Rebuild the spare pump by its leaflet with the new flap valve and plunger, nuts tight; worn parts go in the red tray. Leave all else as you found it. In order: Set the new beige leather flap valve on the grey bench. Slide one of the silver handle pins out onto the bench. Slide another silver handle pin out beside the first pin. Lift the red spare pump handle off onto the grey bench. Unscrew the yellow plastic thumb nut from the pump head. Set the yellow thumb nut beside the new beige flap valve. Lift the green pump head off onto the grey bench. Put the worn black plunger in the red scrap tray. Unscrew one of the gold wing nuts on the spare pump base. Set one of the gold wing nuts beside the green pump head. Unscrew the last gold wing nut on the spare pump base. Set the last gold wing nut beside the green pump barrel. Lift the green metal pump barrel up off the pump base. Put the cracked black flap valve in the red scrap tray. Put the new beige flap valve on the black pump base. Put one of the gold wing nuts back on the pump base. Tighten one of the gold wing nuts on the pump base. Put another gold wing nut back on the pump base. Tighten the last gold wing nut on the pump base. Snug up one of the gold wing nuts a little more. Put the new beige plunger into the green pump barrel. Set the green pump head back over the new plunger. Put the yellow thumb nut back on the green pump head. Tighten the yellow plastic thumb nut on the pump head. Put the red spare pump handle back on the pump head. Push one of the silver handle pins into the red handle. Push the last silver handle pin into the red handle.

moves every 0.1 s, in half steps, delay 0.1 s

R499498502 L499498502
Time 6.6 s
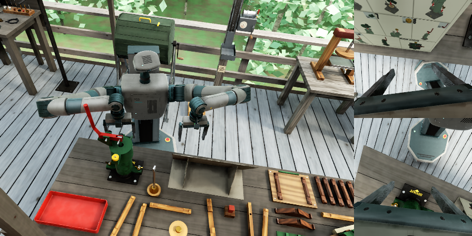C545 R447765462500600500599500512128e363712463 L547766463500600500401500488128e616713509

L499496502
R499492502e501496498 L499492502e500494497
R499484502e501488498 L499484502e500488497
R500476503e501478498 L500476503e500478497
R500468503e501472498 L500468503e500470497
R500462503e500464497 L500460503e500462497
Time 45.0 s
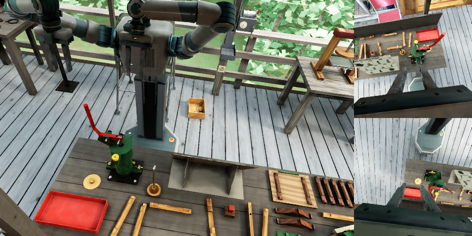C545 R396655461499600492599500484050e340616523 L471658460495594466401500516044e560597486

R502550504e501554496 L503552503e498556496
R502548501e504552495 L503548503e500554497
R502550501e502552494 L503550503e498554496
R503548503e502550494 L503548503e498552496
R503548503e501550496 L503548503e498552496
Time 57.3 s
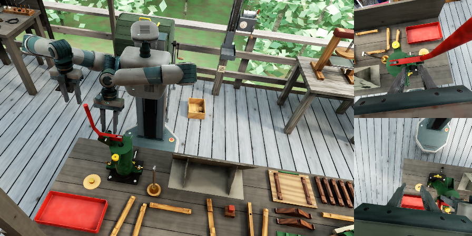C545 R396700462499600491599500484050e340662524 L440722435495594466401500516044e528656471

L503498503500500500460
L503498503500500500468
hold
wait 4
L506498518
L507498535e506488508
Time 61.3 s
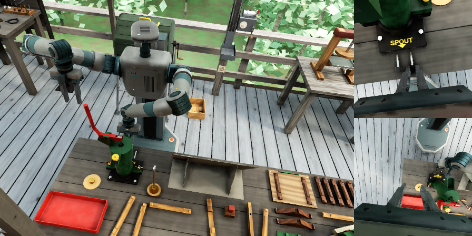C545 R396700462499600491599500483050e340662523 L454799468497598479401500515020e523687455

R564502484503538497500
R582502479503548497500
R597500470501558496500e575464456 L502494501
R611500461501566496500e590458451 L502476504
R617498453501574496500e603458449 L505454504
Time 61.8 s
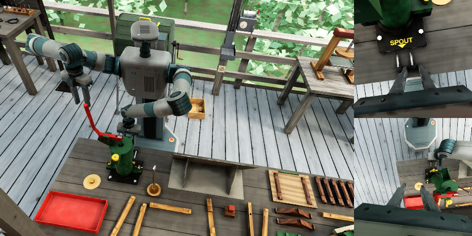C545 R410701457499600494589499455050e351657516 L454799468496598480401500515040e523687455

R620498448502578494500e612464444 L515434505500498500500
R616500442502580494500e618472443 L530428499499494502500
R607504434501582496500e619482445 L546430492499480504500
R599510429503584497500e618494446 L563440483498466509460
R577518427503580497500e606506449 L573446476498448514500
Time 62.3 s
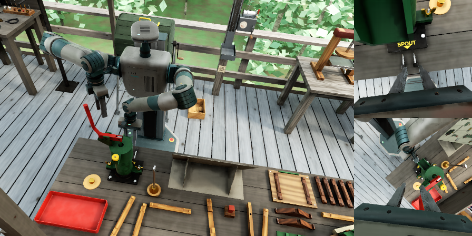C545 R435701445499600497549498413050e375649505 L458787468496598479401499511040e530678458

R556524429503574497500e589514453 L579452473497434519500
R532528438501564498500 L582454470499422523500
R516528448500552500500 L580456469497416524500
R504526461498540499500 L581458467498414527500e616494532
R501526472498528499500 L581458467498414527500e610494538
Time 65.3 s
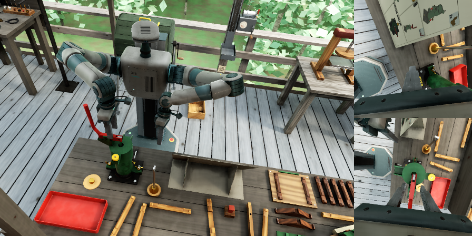C545 R447713426500600500485500401050e394654494 L501763450490594468472466410000e588673478

R499546502
R499538502
R499528504
R499516504
hold
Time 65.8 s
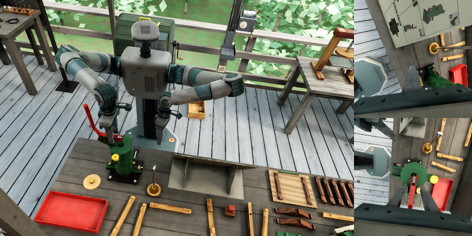C545 R447722426500600500485500401050e392657492 L501763450490594468472466410000e588673478

hold
R497498503500502500460
R497498503500502500460
R497498503500500500460
hold
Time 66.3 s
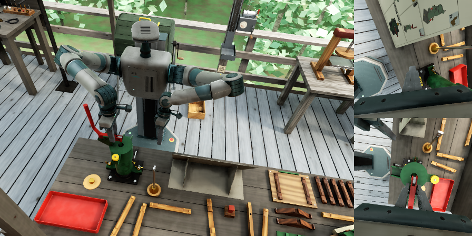C545 R447723426500600500484500401017e392657492 L501763450490594468472466410000e588673478

hold
hold
R500478503
R500456503
R497432503e523480510
R495420509
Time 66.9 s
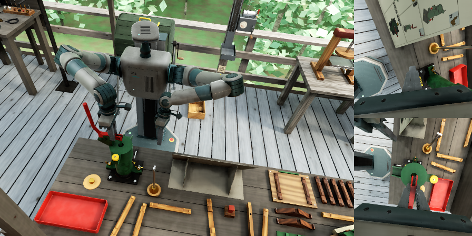C545 R447720426501600501484501401018e392657492 L501763450490594468472466410000e588673478

R484434528
R470458550499494502500
R448494572500482503500
R435522581500466503500
R426548582502454501500e395514536
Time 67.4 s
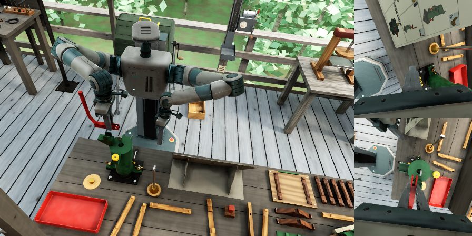C545 R441711435500600499490499400018e387651498 L501763450489594468472466410000e588673478

R424566575502446501500e394528530
R424578566502442501500e400540524
R425584559503440503500e405550518
R426588552500442503500e412556516
R427592548500442503500e416562514
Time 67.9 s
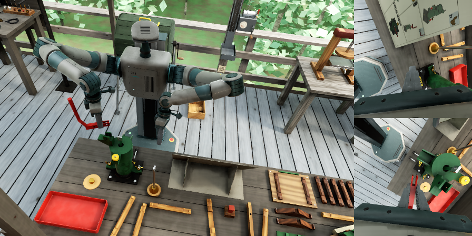C545 R425728449501600500532500405018e363657506 L501763450490594468472466410000e588673478

R428594543500442503500e420566516
R428596541500440503500e425570517
R429600536500442503500e429572518
R427602535499442502500e429574523
R429604533499444502500e434574525
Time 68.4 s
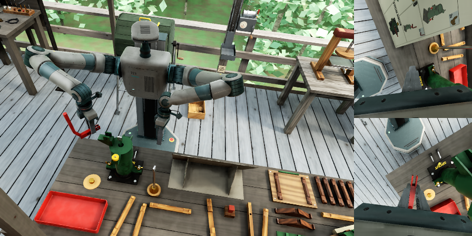C545 R409750457500600500570500429018e345672510 L500763450490594468472466410000e588674478

R427604532499444502500e438572528
R429604533499446502500e441574531 L500498503
R430604532499450502500e448570532
R430602532499454502500e451568535
R434598530499458502500e456564536
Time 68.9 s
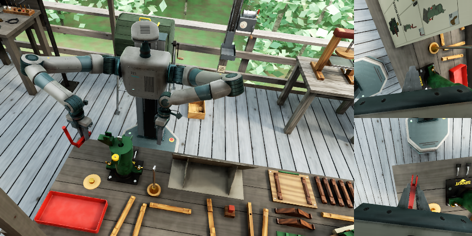C545 R393774464500600501593500463018e330688516 L500763450490594468472466410000e588673478

R442586527499466502500e461560533
R455576522497476500500e472548526
R471564515496486502500e484536512
R485556508e493530502
R496544505e497526495
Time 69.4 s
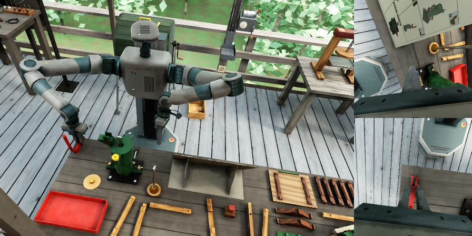C545 R382793469500600501599500484018e323700523 L500762450490594468472466410000e588673478

R502534501e504516490
R503516500
hold
hold
hold
hold
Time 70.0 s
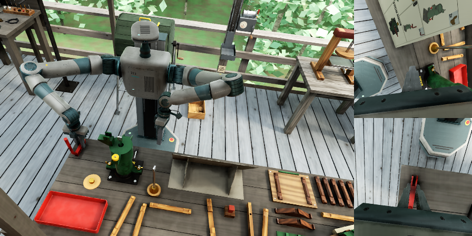C545 R382800469500600500599500484018e323703522 L500762450490594468472466410000e588673478

hold
hold
R503494500
R503494500497500500500
hold
hold
hold
R502498501500500500532
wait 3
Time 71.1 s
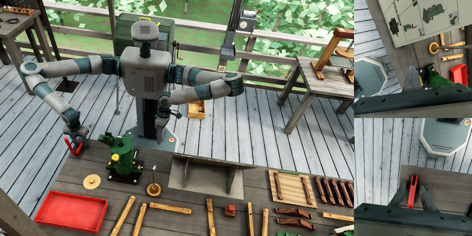C545 R383799468500600501599500484050e323703521 L500762450490594468472466410000e588673478

R499488502
R499466502
R503442500
R506426500500502500500
R515414492500506500500
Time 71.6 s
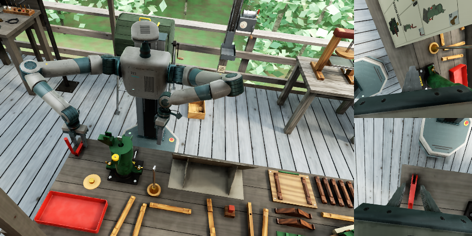C545 R382795468500600500599500484050e322702523 L500763450490594468472466410000e588673478

R529406482500512500500e522450484
R543398469500520500494e535440469
R551392460500528500500e545436460
R553390454500534500500e551436457
R553388451500538500500e556436456
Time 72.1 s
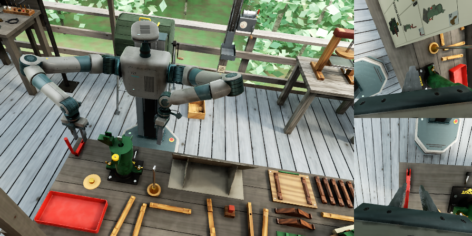C545 R389775463500600500596500473044e327691520 L500763450490594468472466410000e588673478

R552388450500540500500e561436457
R553390445500542500500e564440457
R553392442500546500500e568438458
R554392441500550500500e574440458
R554394438500552500500e579440460
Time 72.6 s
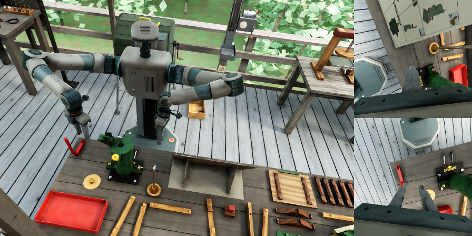C545 R400751452500600500584500445044e340677511 L500762450490594468472466410000e588673478

R554396438499554502500e584444461
R555400434499556502500e591448460
R557402431497558500500e598452458
R562408429498560499500e606458454
R566414424497562500500e616464452
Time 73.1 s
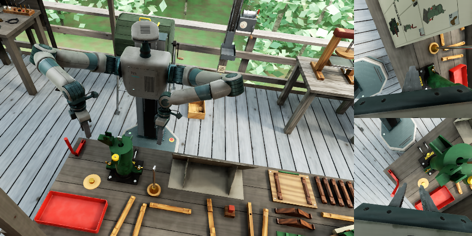C545 R412728437500600501554501416044e359664503 L500763450490594468472466410000e588673478

R573424423497564500500e627472449
R579436418499566502500
R586456419499566502500
R595478418497564500500
R595506427497554500500
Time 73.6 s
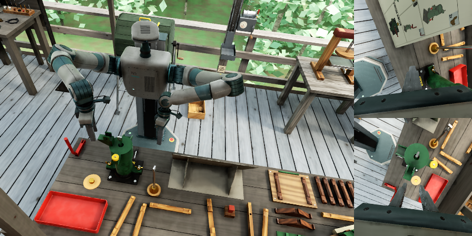C545 R428713420500600501508501400044e387658492 L501763450490594468472466410000e588673478

R595528437497542500500
R582544452497526500500
R566548467497514500500
R541544480
R519536493
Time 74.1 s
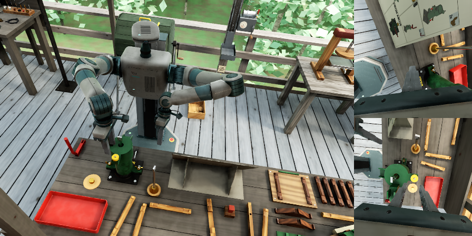C545 R448718406500600501478501402044e413668482 L501763450490594468472466410000e588673478

R506526500
hold
R499504504500500500500
hold
hold
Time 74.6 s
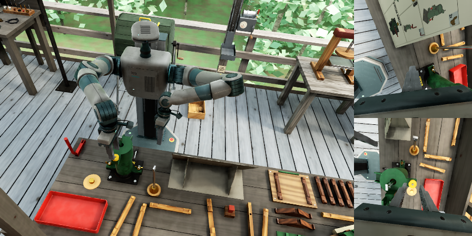C545 R451723405500600500477500403044e414670481 L501763450490594468472466410000e588673478

hold
hold
hold
R495498506
R495498506
hold
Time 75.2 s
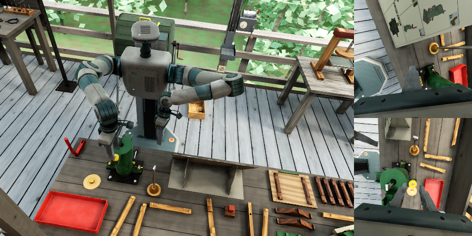C545 R451723405500600500477500403044e414670481 L501763450490594468472466410000e588673478

R496498505
hold
hold
R499514504
R499530504
R499542504
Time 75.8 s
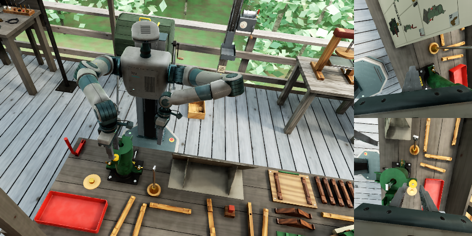C545 R451725405500600500477500403044e413670481 L501763450490594468472466410000e588673478

R497542503e490512494
R497534503e494510495
R499526504
R499514504
hold
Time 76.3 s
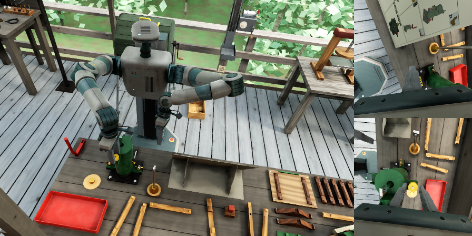C545 R451733405500600500477500403044e410671480 L501763450490594468472466410000e588673478

hold
R497498503500500500460
R499498504500500500460
R499498504500500500490
R499498504500500500490
R499498504500492500490
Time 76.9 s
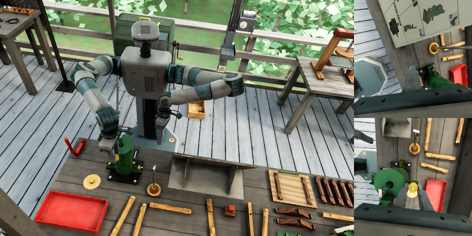C545 R451733405500600500477500403031e409672480 L501763450490594468472466410000e588673478

R499498504500454500500
R499498504500410500500
R499498504500378500500
R499498504500368500500
R499498504501364498500
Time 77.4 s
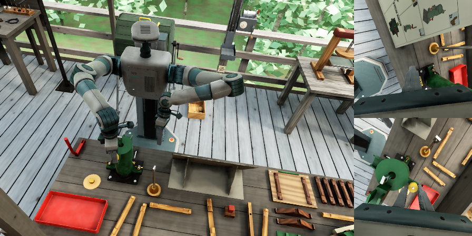C545 R451733405499600500529500404031e408673479 L501763450490594468472466410000e588673478

R499498504501364498500e502520491
R498498506501364498500
R498498506500372500500
R498498506500408500500
hold
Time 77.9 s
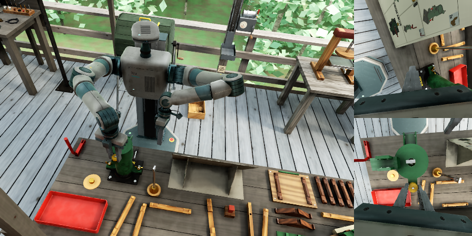C545 R451733405500600499596500472031e407676478 L501763450490594468472466410000e588673478

hold
hold
hold
R499498504
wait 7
R499498504500500500515
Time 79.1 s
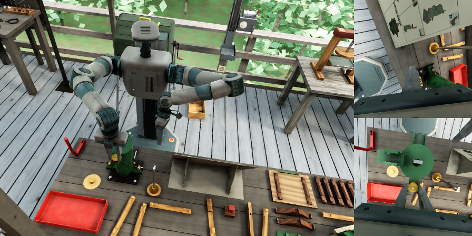C545 R451733405500600499599500484031e407677477 L501763450490594468472466410000e588673478

hold
hold
hold
R495498506
R485500524
R475498541
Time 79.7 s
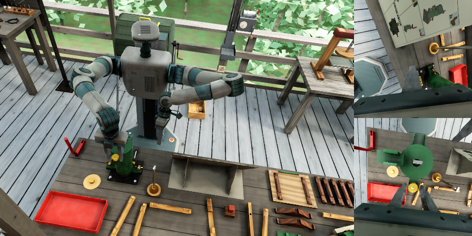C545 R451733405500600500599500484046e407677477 L501763450490594468472466410000e588673478

R462498547
R457498537
R444496515
R441498491
R454498468500502500500
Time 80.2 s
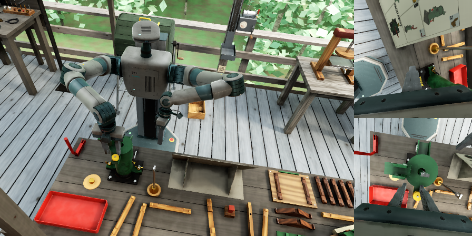C545 R446733412500600500599500485046e394674481 L501762451489594467472466410000e588673478

R471498451
R493498444
R506498450
R521498463
R541498477
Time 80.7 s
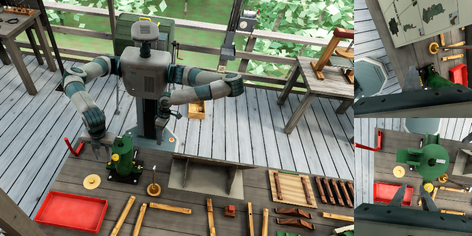C545 R439733403500600501599500484045e399678478 L500763450490594468472466410000e588673478

R550498501
R548498521
R538498541
R526500562
R502498571
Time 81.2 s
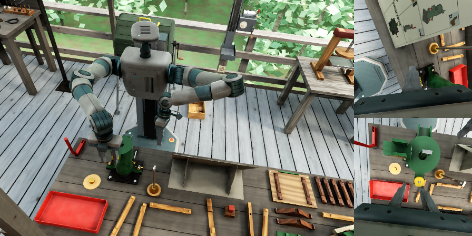C545 R448733400500600499599500483047e406678477 L501763449490594468472466410000e588673478

R483496557e452480516
R466500539
R448500521
R442500497
R449500474
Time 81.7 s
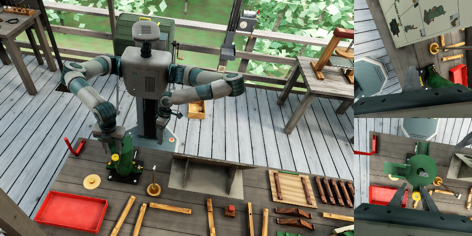C545 R447733412500600500599499485046e395674481 L501762451489594468472466410000e588673478

R464500456
R483500443
R505500449
R516496461
R536498473
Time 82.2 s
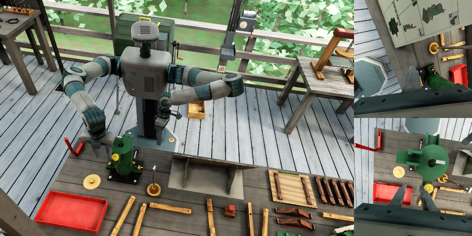C545 R438733404500600501599500485045e398678478 L500763450490594468472466410000e588673478

R548498491
R548498515
R538498536
R528498556
R510498567
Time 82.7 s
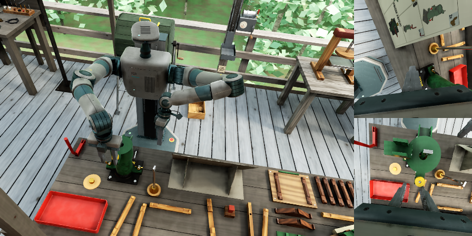C545 R447733400500600499599500483047e407679477 L501763449490594468472466410000e588673478

R489496559
R472498547
R454498529
R442498508
R445498481
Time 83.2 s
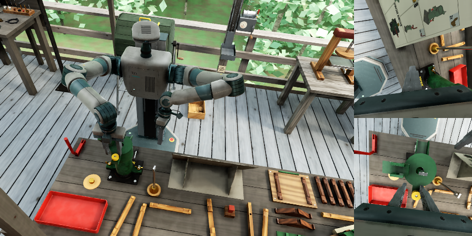C545 R447733412500600500599499485046e395675480 L501762450489594468472466410000e588673478

R459500462
R478500446
R495500448
R513498458
R530496468
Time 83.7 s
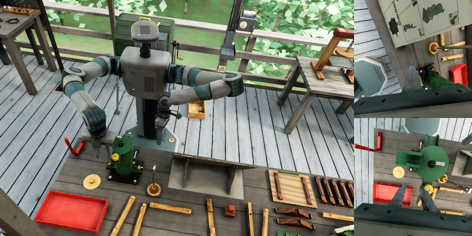C545 R439733405500600501599500485045e397678478 L500763450490594468472466410000e588673478

R544496486
R551498505
R542498528e507486504
R532498546e483482507
R513498546
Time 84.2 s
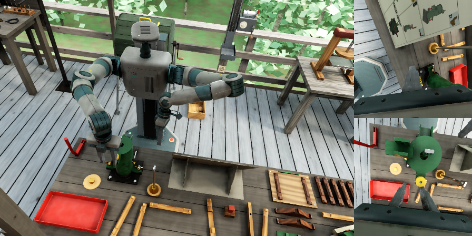C545 R446733400500600499599500483046e408679476 L501763450490594468472466410000e588673478

hold
hold
hold
hold
R500496506
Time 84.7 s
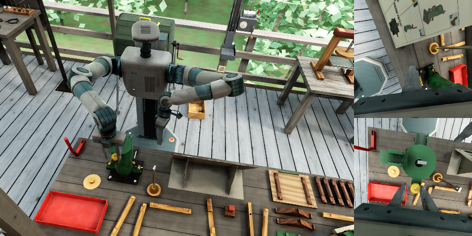C545 R449733405500600500599500484046e404677478 L501763450490594468472466410000e588673478

R505494504
R509492502
R511492502
R509494502
hold
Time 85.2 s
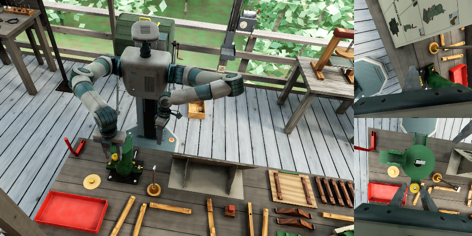C545 R450732405500600500599500484046e406677478 L500763450490594468472466410000e588673478

hold
R497498503500500500460
R497498503500500500460
R499498504500500500463
hold
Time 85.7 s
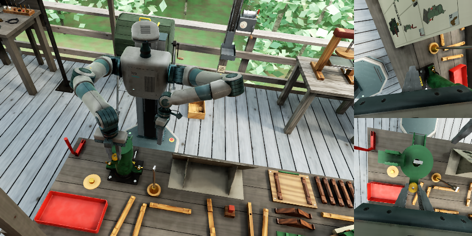C545 R451732405500600500599500484029e407677477 L501763450490594468472466410000e588673478

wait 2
R497496503
R497492503
R497488503
R497484503
R499486504
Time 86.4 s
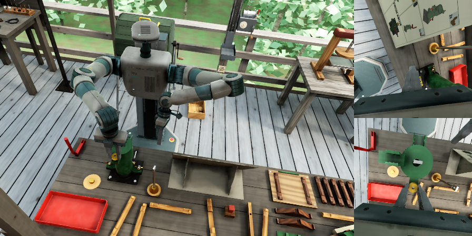C545 R451731405500600500599500484029e408677478 L501763450490594468472466410000e588673478

hold
hold
R497498503
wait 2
R498476506
R498452511
